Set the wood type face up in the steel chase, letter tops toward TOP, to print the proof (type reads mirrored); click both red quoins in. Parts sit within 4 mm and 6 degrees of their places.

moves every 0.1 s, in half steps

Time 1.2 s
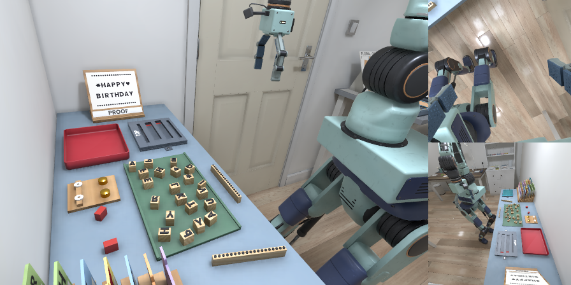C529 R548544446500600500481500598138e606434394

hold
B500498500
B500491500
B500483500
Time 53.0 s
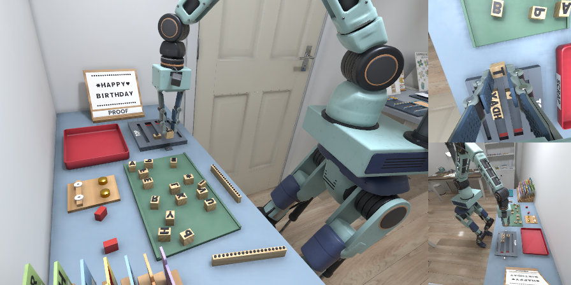C529 R474585427495600497415495447023e543457413

R463500611499506504500e478526554
R459502612499508504500e476532556
R462504607499508503500e476536554
R468512593499506503500e478536547
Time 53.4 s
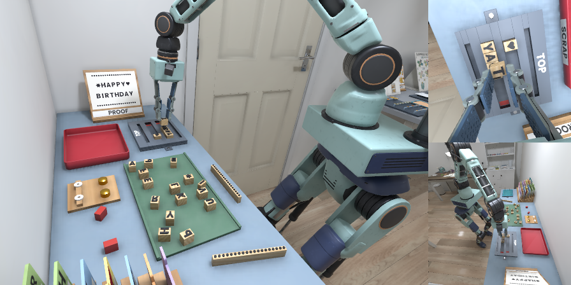C529 R467585448494600496413493451023e537464425

R475520576501504504500
R483518545
R491512524501502502500
hold
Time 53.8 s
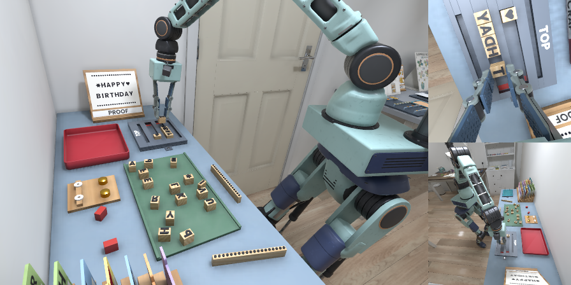C529 R463588460493600496412492453023e534470432

hold
hold
R500500500
R500502500
R503506497
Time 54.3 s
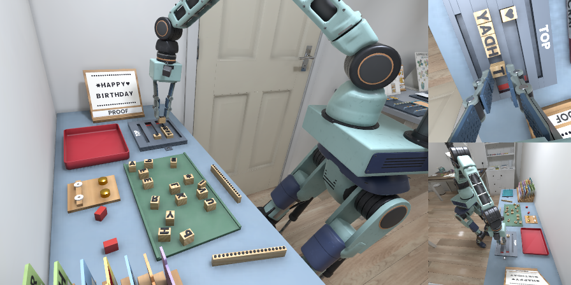C529 R463589460492600496412491453023e534470432

R504512492
R502516493
R503520495
R502518499
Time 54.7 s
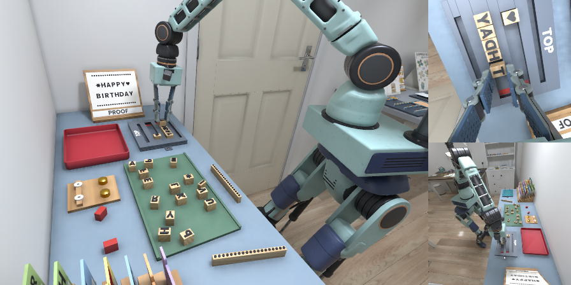C529 R463592459492600496412491453023e533471432

R502514499
R502508499
R504504499
R504506499503500495500
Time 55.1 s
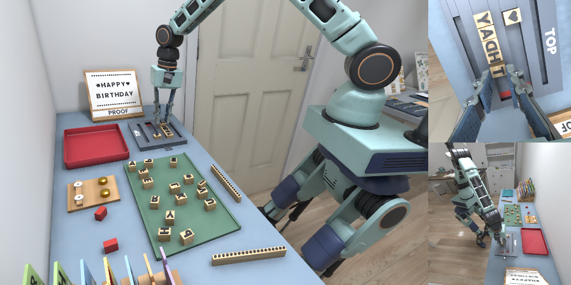C529 R464594459492600496412491453023e533472432

R501508497504500492500
R499508496505500490500
R499510496506500492500
R499510496504500494500
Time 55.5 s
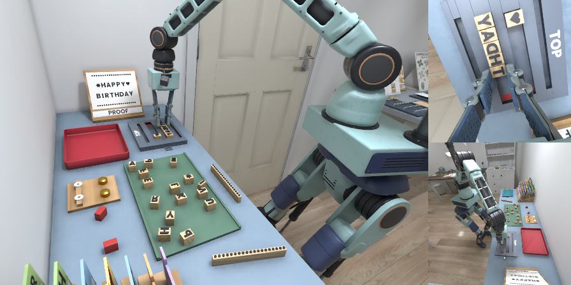C529 R464596458498600499412498453023e530475429

R499506498
hold
R499506498500500500500
hold
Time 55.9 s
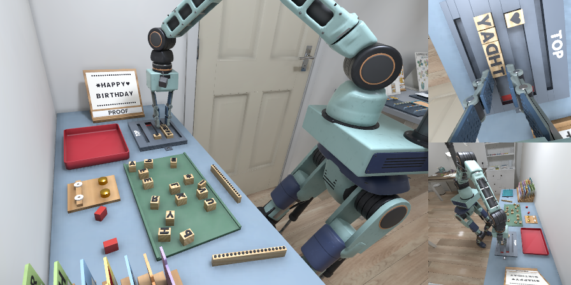C529 R463596458500600501412500453023e529476428

hold
R500506500500500500510
R500506500500500500507
hold
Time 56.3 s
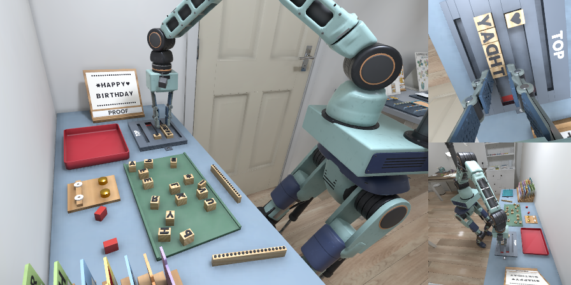C529 R463597458500600501412501453029e529476428

hold
R500494500
R500488500
R500478494500502500500
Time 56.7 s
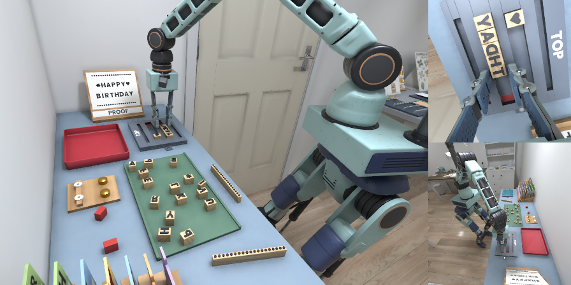C529 R463596458500600501412500453030e529475428

R502464487500508500500
R506462466500520500500
R509472438499536498500
R510486410499550498500
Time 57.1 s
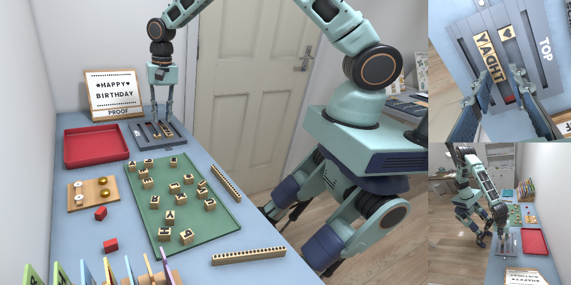C529 R464589452500600500407500463030e532470422

R514494394499560498500e510478421
R517498385499566498500
R517500381499568498500
R517500381501570497500
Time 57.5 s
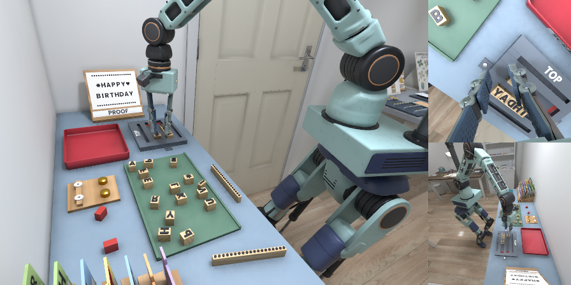C529 R467588429500600500400500509030e535465405

R516500383502568499500
R515502381500570500500
R515500386499568498500e520502420
R516500383499570498500e523508417
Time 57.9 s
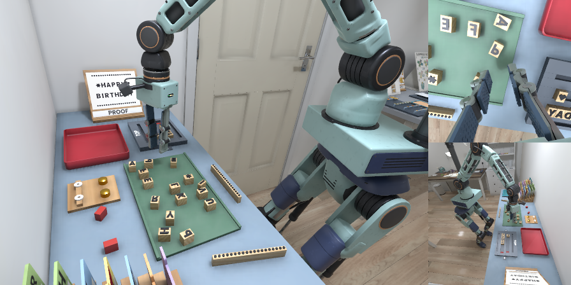C529 R471588399500600500422500563030e539464387

R515500381499568498500e526510420
R518502382500568500500
R516502383500568500500
R514506396500562500500
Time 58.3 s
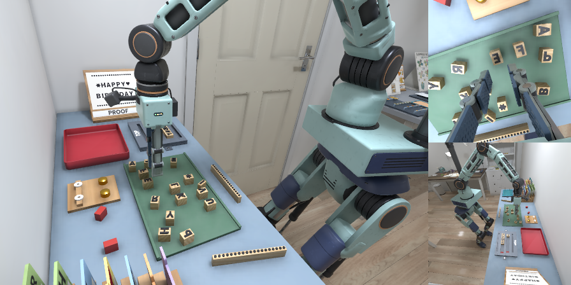C529 R474588373500600500464500593030e545467370

R512512410499554498500
R510514436499538498500
R503514465500522500500
R501508485498510501500
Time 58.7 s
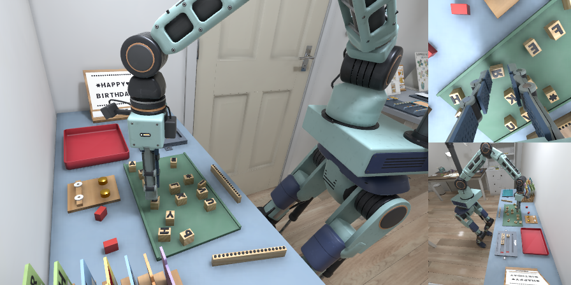C529 R476590359500600501493499600030e548471361

R501504496
hold
hold
R500504500
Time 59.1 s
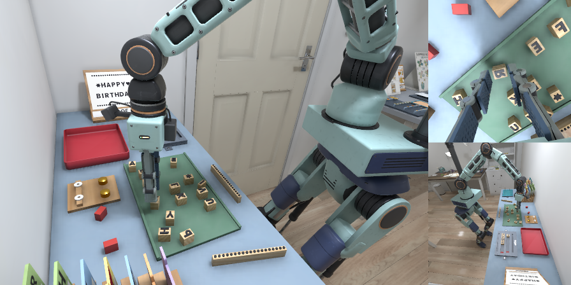C529 R476591358500600500494500600030e548471361

R498510501
R498516501
R500520500
R500518500
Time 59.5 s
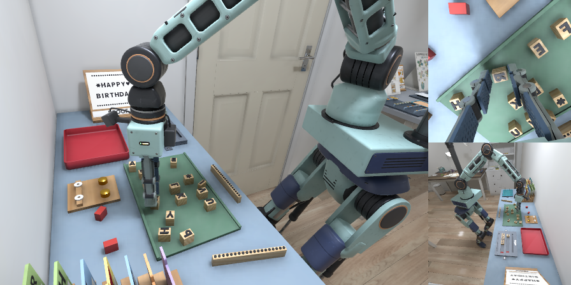C529 R476595358501600500494500600030e547473360

R500514500
hold
hold
hold
R500500500500500500483
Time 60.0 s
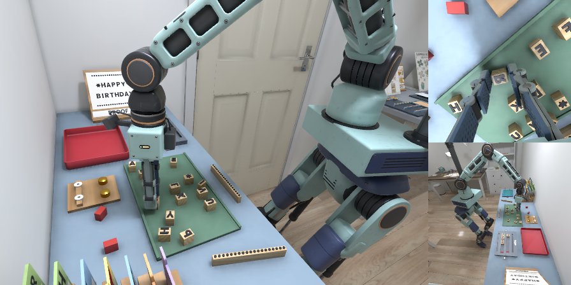C529 R475596358500600500494500600030e546474360

hold
hold
hold
hold
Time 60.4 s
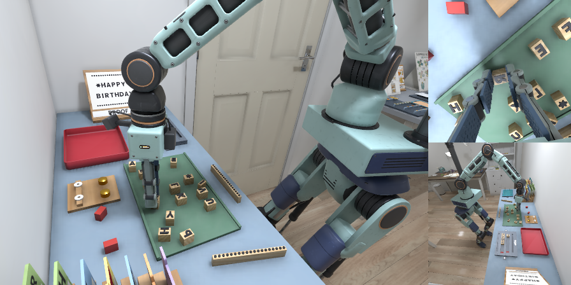C529 R475596358500600500494500600023e546474360

hold
hold
hold
R500496500
R500490500
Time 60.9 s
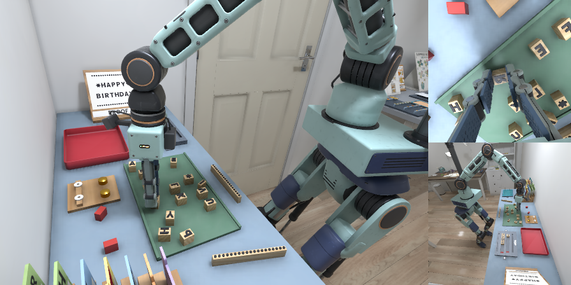C529 R475595358500600500494500600023e546474360

R501478502
R499460504500502500500
R496454520500506500500e515478508
R492460545500514500500
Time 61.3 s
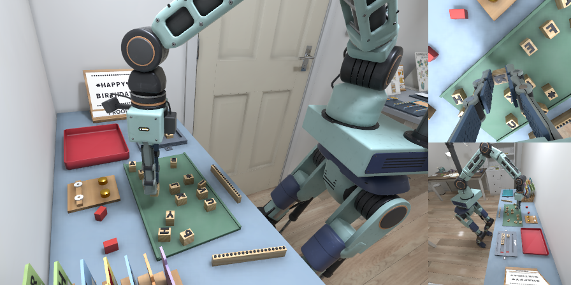C529 R475588360500600500497500600023e549470361

R488476573497522499500
R483488602497532499500
R480496625498538501500
R479500629496540501500e469500546
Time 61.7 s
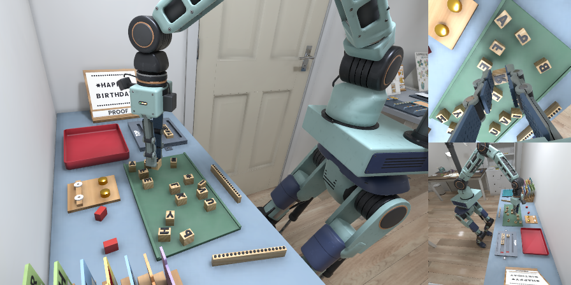C529 R472585381500600498519502598023e545467370

R479500629498540501500
R479502635498542501500
R478500631499540503500
R479500633499540503500
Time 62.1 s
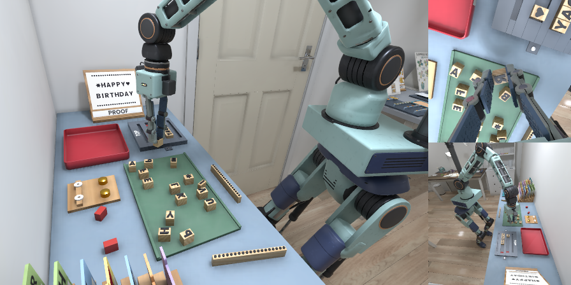C529 R467585414498600496552504585023e537469382

R479500633499542503500e463522559
R479500629497540503500e464526558
R478500631499540503500
R478502630499540504500
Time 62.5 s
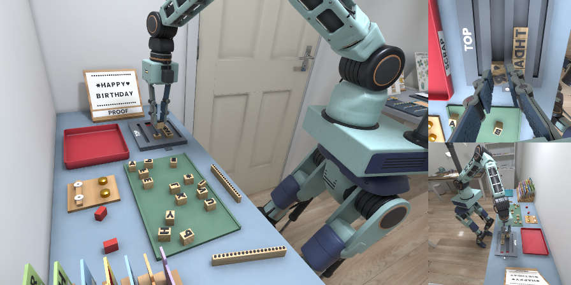C529 R463585443495600495575507565023e529474396

R480508618499536504500
R485516600499530503500
R489518569501522502500
R495514542501514502500
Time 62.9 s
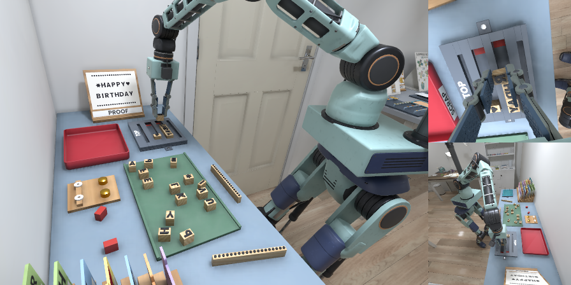C529 R460588462493600495587508548023e523482409

R497508518
hold
hold
R500500500
hold
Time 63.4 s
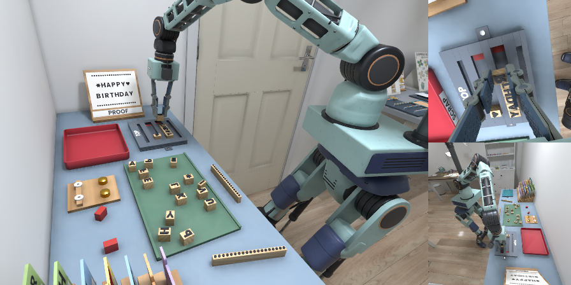C529 R460589464492600496588509547023e523483411

R502504499
R504508494503502501500
R506514494
R504518494
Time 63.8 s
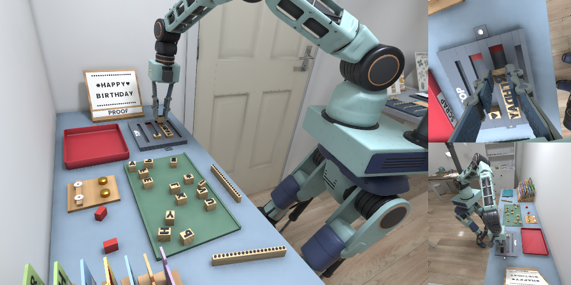C529 R461590463492600497588509547023e523482410

R501520497
R500516500e493512498
R502510499e495508497
R504504499e499500498
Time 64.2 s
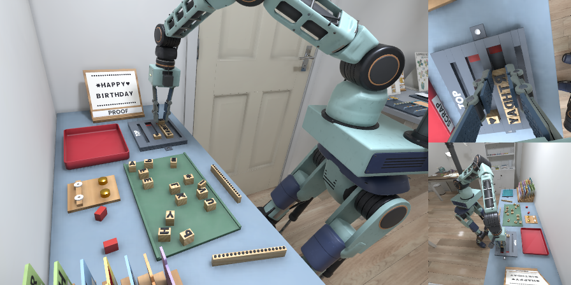C529 R461594463492600497588509547023e522484409

R504502499499500498500e499502498
R499504498503500495500
R499508498506500492500
R499510496505500490500
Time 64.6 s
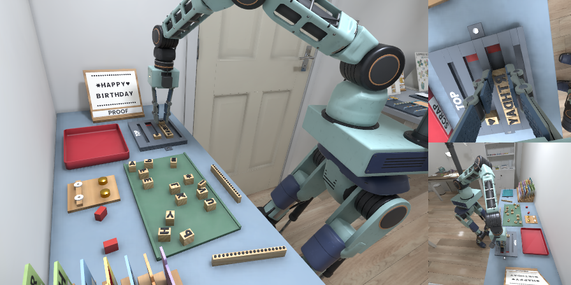C529 R461595462495600498588505547023e521486408

R499508496504500492500
R499508498503500495500
R499504498
R500502500
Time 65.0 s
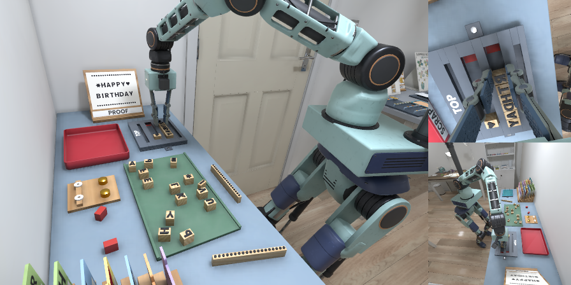C529 R461596462500600501588500547023e520489407

hold
hold
R500502500500500500510
R500502500500500500507
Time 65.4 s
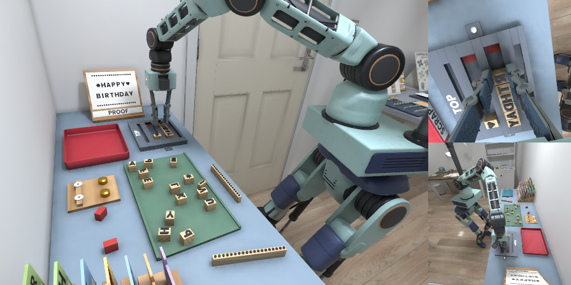C529 R461596462500600500588500547029e520489407

hold
hold
R500496500
R500490500
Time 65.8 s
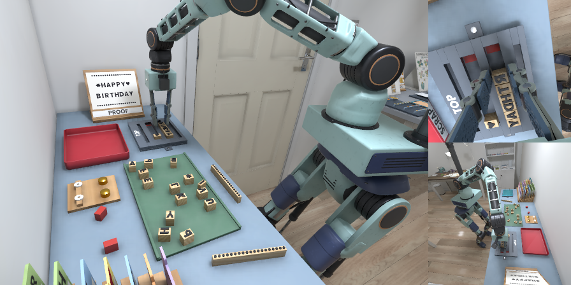C529 R461596462500600500588500547030e520489407

R503478495500498500500
R506464487
R514462466500494500500
R529472440500490500500
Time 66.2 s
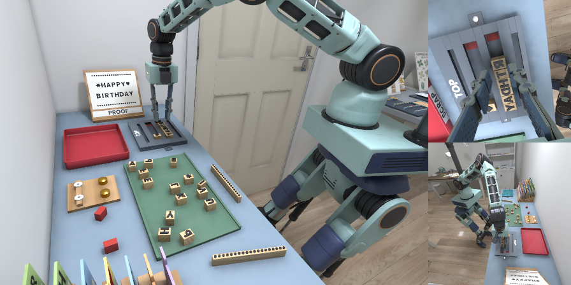C529 R463589456499600500587501550030e523483404

R541486415500486500500
R550494397499482498500e541452427
R554498389501480497500e545458426
R555500385501480497500e553456430
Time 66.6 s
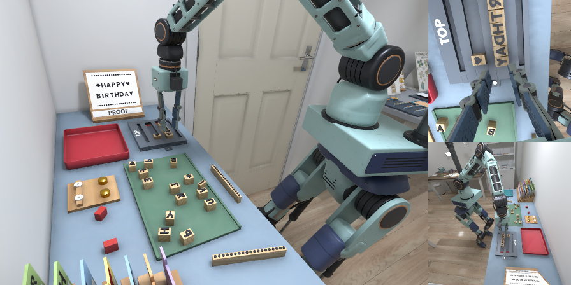C529 R474588433499600501579500561030e532472389

R557498386499480498500e555460438
R557500386499480498500
R555500387499480498500
R557500386499480498500
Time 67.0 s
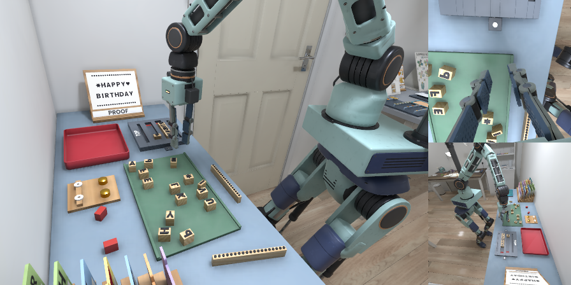C529 R486588408499600501569500573030e545463376

R556500389499482498500
R554500389499482498500e557482456
R550504397499482498500e551488458
R543510414499484498500
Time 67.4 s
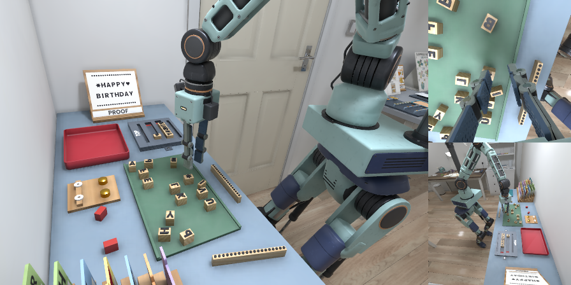C529 R498589384499600501558500581030e558458366

R532512437499488498500
R517512467
R506508485
hold
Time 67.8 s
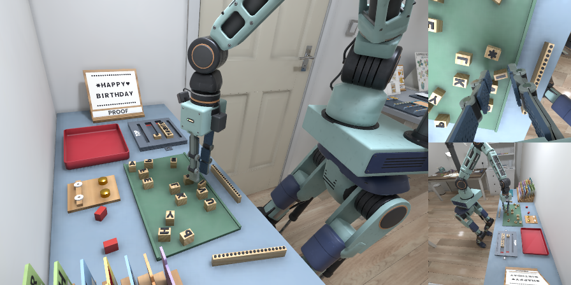C529 R501591377500600501555500584030e561458363

R500500500
hold
hold
R500504500
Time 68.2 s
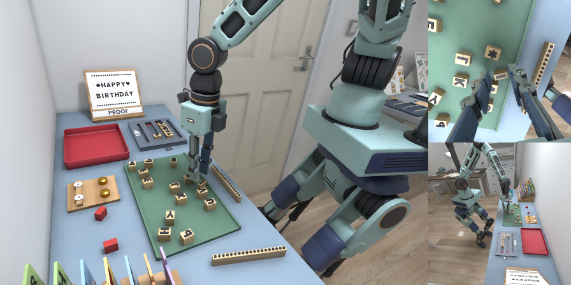C529 R501591378500600500555500583030e561458363

R501510497
R501518497500502500500
R500522500
R500518500
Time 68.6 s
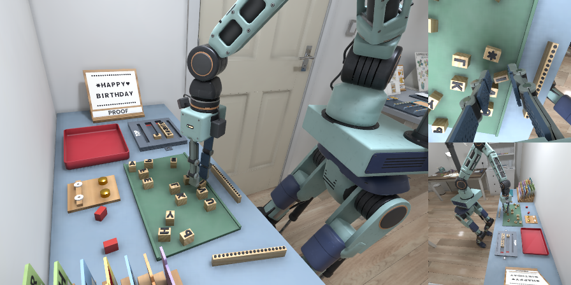C529 R501595377500600500556500583030e559460362

R500512500
R500506500
hold
hold
R500500500500500500483
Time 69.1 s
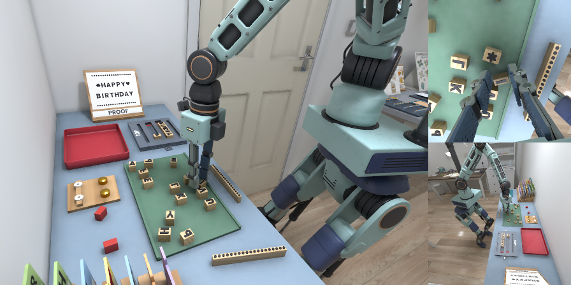C529 R501596377500600500556500583030e558461362

hold
hold
hold
hold
